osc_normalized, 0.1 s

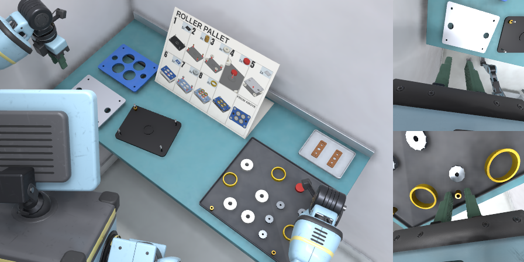R 321 -695 22, 1 1 -100, 70 -71 0, 24. L 622 158 252, 1 0 -100, -45 -90 -1, 27. Base. Camera -94 -442 1231, 48 11 -87, 19 -98 -2

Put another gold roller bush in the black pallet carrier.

[0.005, 0.001, -0.002, 0.000, 0.000, 0.000, 0.57, 0.000, 0.000, 0.000, 0.000, 0.000, 0.000, 0.52, 0.000, 0.000, 0.000]
